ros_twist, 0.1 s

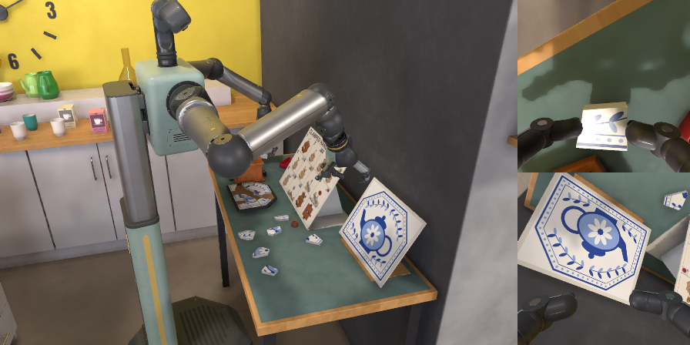R 467 -481 342, 45 14 -88, -47 88 -10, 41, tips 0 -30 130, 23 100 132, 0 28 131, -23 102 129. L 570 425 45, -2 1 -100, 75 -66 -2, 34, tips 0 27 129, 23 -95 136, 0 -25 131, -23 -89 140. Base. Camera -192 -1390 903, 33 83 -44, 92 -38 -3

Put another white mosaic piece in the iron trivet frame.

right_twist: {linear: {x: 0.000, y: 0.000, z: 0.000}, angular: {x: 0.00, y: 0.00, z: 0.00}}
right_gripper: {position: 0.041}
right_thumb: {thumb_x: 0.000, thumb_y: 0.000, thumb_z: 0.000}
right_index: {index_x: 0.000, index_y: 0.000, index_z: 0.000}
right_middle: {middle_x: 0.000, middle_y: 0.000, middle_z: 0.000}
right_ring: {ring_x: 0.000, ring_y: 0.000, ring_z: 0.000}
left_twist: {linear: {x: -0.036, y: -0.107, z: 0.248}, angular: {x: 0.00, y: -0.02, z: -0.57}}
left_gripper: {position: 0.019}
left_thumb: {thumb_x: 0.000, thumb_y: 0.000, thumb_z: 0.000}
left_index: {index_x: 0.000, index_y: 0.012, index_z: 0.002}
left_middle: {middle_x: 0.000, middle_y: 0.010, middle_z: -0.010}
left_ring: {ring_x: 0.000, ring_y: 0.000, ring_z: 0.000}
cmd_vel: {linear: {x: 0.000, y: 0.000}, angular: {z: 0.00}}
